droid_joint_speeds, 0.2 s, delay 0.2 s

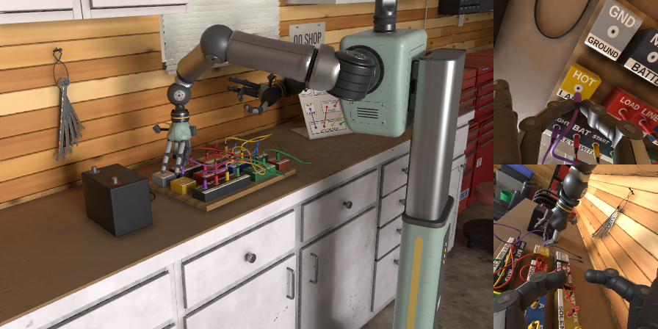R joints 83 66 -106 121 6 3 130, 571 -74 270, 50 84 -18, 76 -33 56, 20, tips 0 -20 129, 23 102 129, 0 18 131, -23 102 129. L joints 106 18 -129 71 -65 24 -117, 642 206 115, -1 5 -100, 18 -98 -6, 5, tips 0 14 144, 23 -89 140, 0 -8 146, -23 -85 142. Torso joints 834. Base. Camera -320 1440 658, 47 -82 -33, -87 -49 -2

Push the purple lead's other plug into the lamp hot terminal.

[0.00, 0.00, 0.00, 0.00, 0.00, 0.00, 0.00, 0.84, 0.000, 0.000, 0.000, 0.000, 0.000, 0.000, 0.000, 0.000, 0.000, 0.000, 0.000, 0.000, -0.11, 0.05, 0.16, -0.06, -0.10, -0.11, -0.09, 1.00, 0.000, 0.000, 0.000, 0.000, 0.000, 0.000, 0.000, 0.000, 0.000, 0.000, 0.000, 0.000, -0.002, 0.000, 0.000, 0.00]
